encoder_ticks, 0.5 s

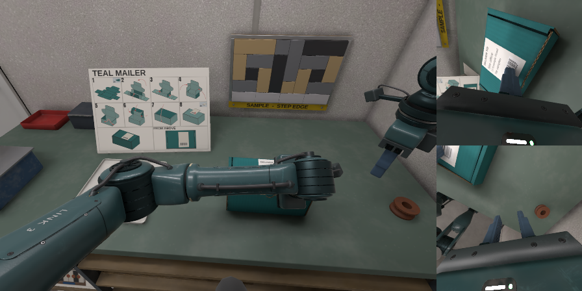R joints 104 64 -99 100 96 -92 -8, 458 -335 1064, 2 0 -100, 70 -72 1, 35. L joints 67 -9 -84 83 28 -97 -1, 481 -127 968, 62 4 -78, -78 -5 -62, 0. Torso joints 448. Base. Camera 114 5 1387, 77 4 -63, 5 -100 0
3227,2771,926,3190,3142,1005,1960,35,2815,1950,1088,2993,2367,949,2036,0,448,0,0,2048

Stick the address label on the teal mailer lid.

3227,2771,927,3190,3143,1004,1961,35,2830,1940,1107,2904,2374,1009,1983,0,447,0,0,2048
